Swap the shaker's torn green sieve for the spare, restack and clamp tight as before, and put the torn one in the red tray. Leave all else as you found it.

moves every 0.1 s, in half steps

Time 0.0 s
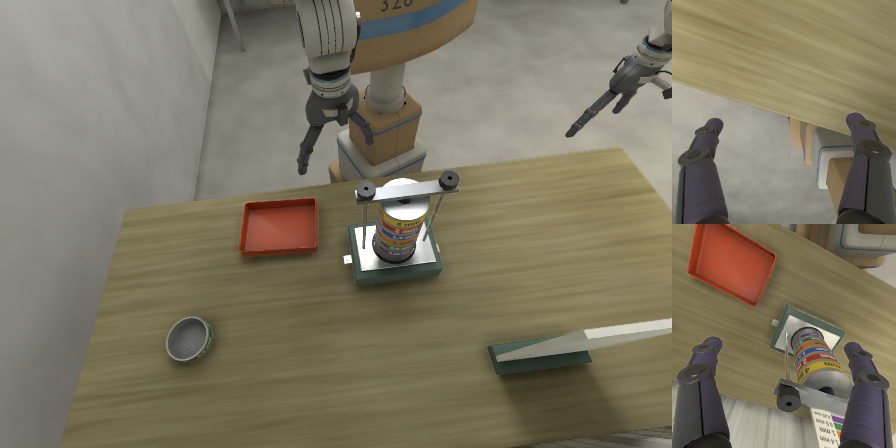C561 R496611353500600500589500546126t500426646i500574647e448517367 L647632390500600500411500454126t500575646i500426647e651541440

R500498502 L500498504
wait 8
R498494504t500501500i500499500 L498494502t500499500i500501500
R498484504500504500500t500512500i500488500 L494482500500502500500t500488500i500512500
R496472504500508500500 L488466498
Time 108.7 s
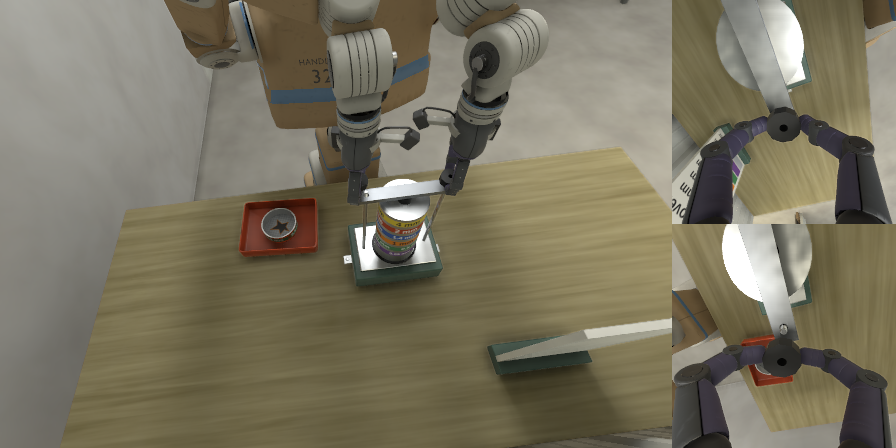C561 R506613334500600500481500402028t500476630i500521630e456533364 L548613338500600500518500598027t500522645i500478646e570539391

R524502498
R524506498 L500500504
R516508500
R506508500
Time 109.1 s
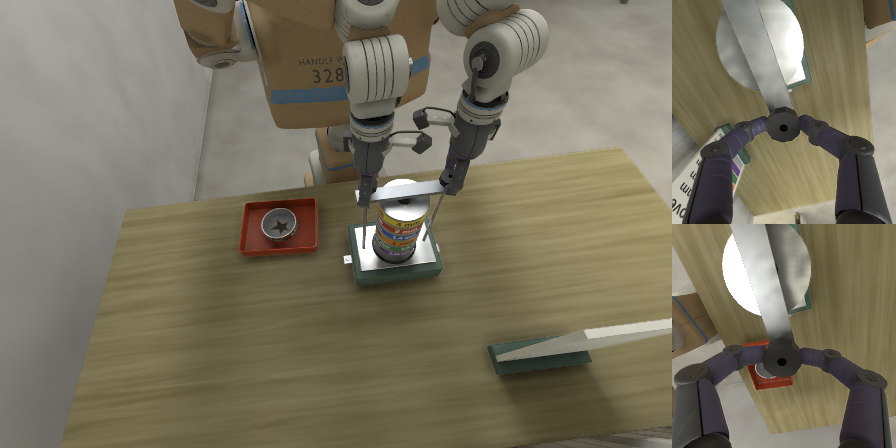C561 R511614333500600501481501402028t500476630i500521630e462535364 L548613338500600500519500598027t500522645i500478646e570539391

R500510502
R498512502
R500512502
R500508504
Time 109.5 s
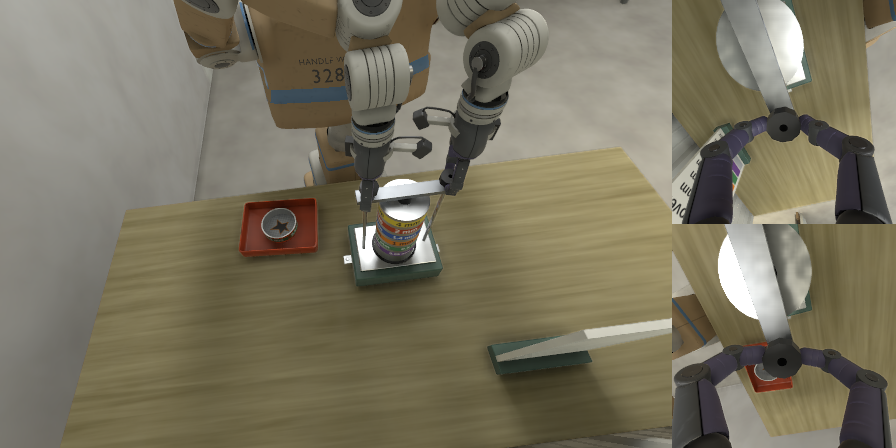C561 R511617333500600500481500402028t500476629i500521629e462536363 L548613338500600500519500598027t500522645i500478646e570539391

hold
hold
R496496502
R496486502
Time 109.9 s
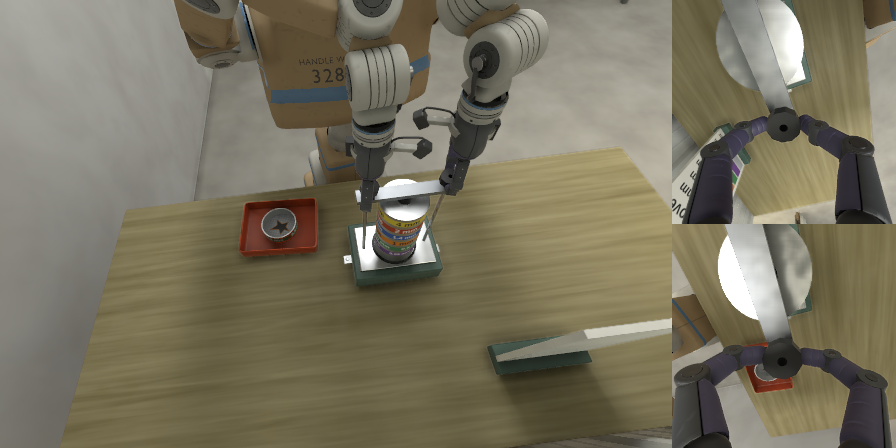C561 R511616333500600500481500402028t500476629i500521629e462536363 L548614338500600500518500598027t500522645i500478646e570539391

R490482504
R482482506t500512494i500483492
R478484508
R480486508
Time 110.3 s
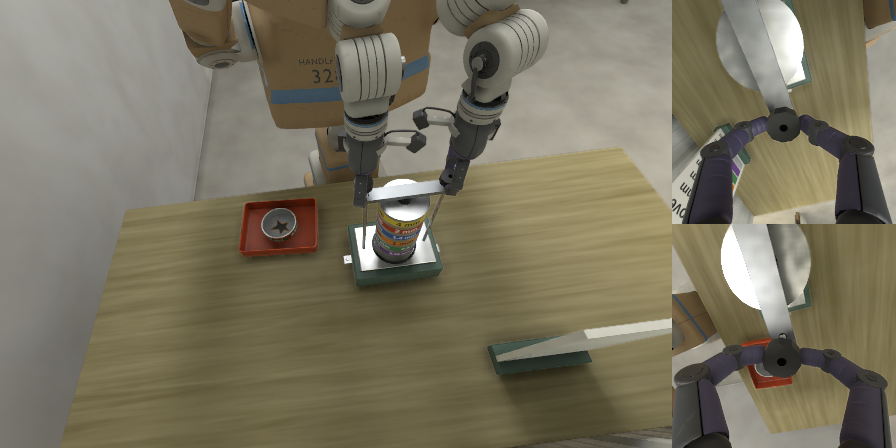C561 R508613333500600500481500402028t500476630i500521629e458534364 L548613338500600500518500598027t500522645i500478646e570539391

R486492506
hold
hold
hold
